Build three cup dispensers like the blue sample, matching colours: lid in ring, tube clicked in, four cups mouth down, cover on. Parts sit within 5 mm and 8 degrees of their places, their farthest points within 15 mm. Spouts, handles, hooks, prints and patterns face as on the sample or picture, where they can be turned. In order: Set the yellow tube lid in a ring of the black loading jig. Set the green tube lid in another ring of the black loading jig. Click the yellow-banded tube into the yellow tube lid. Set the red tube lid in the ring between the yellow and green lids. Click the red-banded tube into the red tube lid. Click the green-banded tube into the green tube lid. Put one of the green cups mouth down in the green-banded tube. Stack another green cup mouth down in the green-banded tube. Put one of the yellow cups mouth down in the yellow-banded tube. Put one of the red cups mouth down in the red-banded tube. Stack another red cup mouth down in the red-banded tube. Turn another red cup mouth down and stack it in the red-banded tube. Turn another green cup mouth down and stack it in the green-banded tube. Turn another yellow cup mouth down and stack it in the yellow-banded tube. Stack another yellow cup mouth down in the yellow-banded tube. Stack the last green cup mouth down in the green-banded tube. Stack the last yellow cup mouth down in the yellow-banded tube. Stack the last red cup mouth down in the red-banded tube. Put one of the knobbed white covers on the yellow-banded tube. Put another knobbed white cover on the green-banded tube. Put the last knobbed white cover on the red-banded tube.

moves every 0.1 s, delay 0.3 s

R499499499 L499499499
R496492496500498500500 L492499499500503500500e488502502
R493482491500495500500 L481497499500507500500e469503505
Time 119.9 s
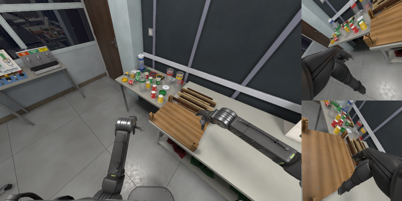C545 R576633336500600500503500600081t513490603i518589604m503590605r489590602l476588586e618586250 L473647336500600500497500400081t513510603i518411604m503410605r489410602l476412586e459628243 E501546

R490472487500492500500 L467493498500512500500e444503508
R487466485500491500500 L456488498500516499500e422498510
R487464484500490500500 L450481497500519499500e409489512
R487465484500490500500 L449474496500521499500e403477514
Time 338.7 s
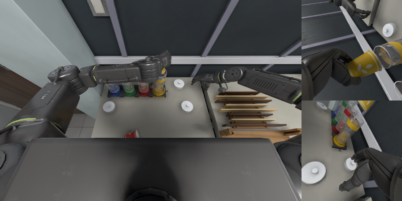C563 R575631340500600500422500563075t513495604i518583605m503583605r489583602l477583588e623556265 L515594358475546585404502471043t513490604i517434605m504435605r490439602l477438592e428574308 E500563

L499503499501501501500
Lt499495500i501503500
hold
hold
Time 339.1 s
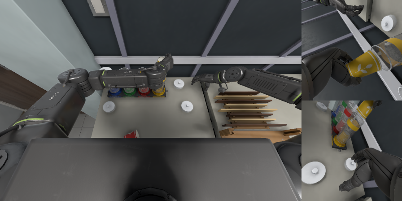C563 R575631340500600500422500563075t513495604i518583605m503583605r489583602l477583588e623556265 L516598358474541587404500471043t513490604i517434605m504435605r490439602l477438592e430577308 E500563

hold
L497500499
L496500500
hold
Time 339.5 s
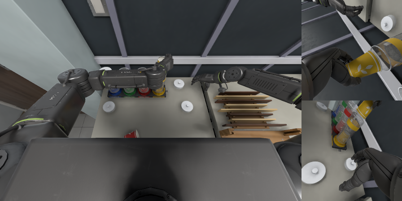C563 R575631340500600500422500563075t513495604i518583605m503583605r489583602l477583588e623556265 L516598358474541587404500472043t512490604i518434605m504435605r490440602l477438592e430577308 E500563

hold
hold
hold
L501503497502500499500
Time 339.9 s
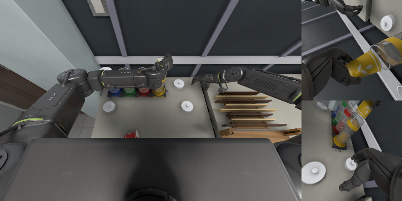C563 R575631340500600500422500563075t513495604i518583605m503583605r489583602l477583588e623556265 L515598359474541587404500472043t512490604i518434605m504435605r490440602l477438592e429577308 E500563

L502508496503500498500
L502520497t501494500e503511496
L500531498t501496500i500502500m500501500e503514494
L499537499t500499500i500501500e503516492
L499536499t500501500i500499500m500499500r500499500l500499500e503516492
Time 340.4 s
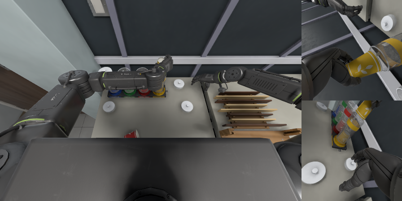C563 R575630340500600500422500563075t513495604i518583605m503583605r489583602l477583588e623556265 L516602358475539588404502472043t512490604i518434605m504435605r490440602l477438592e430579307 E500563

L499524499t499502500i500499500m500499500r500498500l500498500
Lt500502500i500498500m500498500r500497500l500497500
Lt500503500i500497500m500497500r500497500l500497500
Lt500505500i500494500m500493500r500493500l500493500
